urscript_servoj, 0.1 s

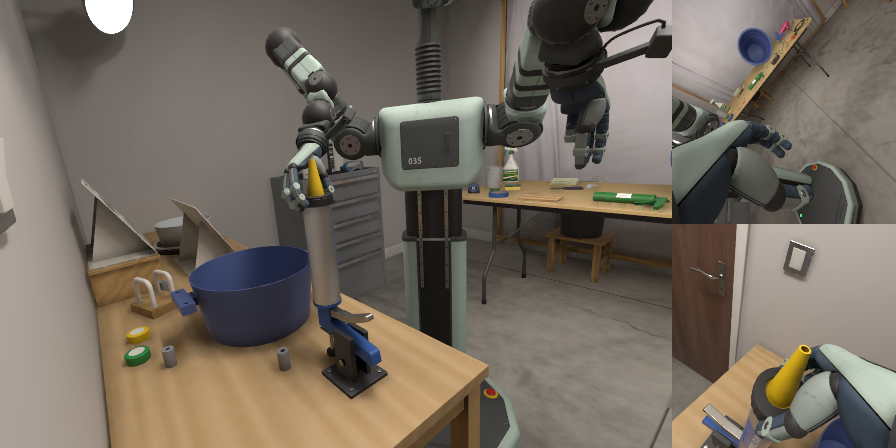R joints 158 29 26 132 37 14 39, 497 -184 334, 27 41 -87, 82 -57 -1, 53, tips 6 3 104, 19 67 105, 4 70 106, -11 63 102. L joints 133 3 1 62 -56 -114 -150, 490 226 375, -1 -1 -100, 87 -49 0, 46, tips 13 -10 104, 20 -69 105, 5 -68 105, -8 -34 56. Torso joints 762. Base. Camera 1052 32 433, -92 -30 -24, -29 95 -10
servoj([2.7640, 0.5053, 0.4593, 2.2959, 0.6532, 0.2433, 0.6794]) # right
rq_move(88) # right
set_thumb([0.006, 0.003, 0.104]) # right
set_index([0.019, 0.067, 0.105]) # right
set_middle([0.004, 0.070, 0.106]) # right
set_ring([-0.011, 0.063, 0.102]) # right
servoj([2.3131, 0.0453, 0.0231, 1.0884, -0.9784, -1.9893, -2.6246]) # left
rq_move(109) # left
set_thumb([0.013, -0.010, 0.104]) # left
set_index([0.020, -0.069, 0.105]) # left
set_middle([0.005, -0.068, 0.105]) # left
set_ring([-0.008, -0.034, 0.056]) # left
set_torso([0.762])
set_base([0.000, 0.000, 0.0000])

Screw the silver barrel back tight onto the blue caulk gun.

servoj([2.7636, 0.4909, 0.4652, 2.3043, 0.6652, 0.2529, 0.7129]) # right
rq_move(135) # right
set_thumb([0.018, 0.032, 0.101]) # right
set_index([0.017, 0.051, 0.103]) # right
set_middle([0.004, 0.056, 0.102]) # right
set_ring([-0.011, 0.059, 0.101]) # right
servoj([2.3166, 0.0455, 0.0210, 1.0928, -0.9825, -1.9870, -2.6225]) # left
rq_move(108) # left
set_thumb([0.012, -0.010, 0.104]) # left
set_ring([-0.008, -0.034, 0.055]) # left
set_base([0.000, 0.000, -0.0001])
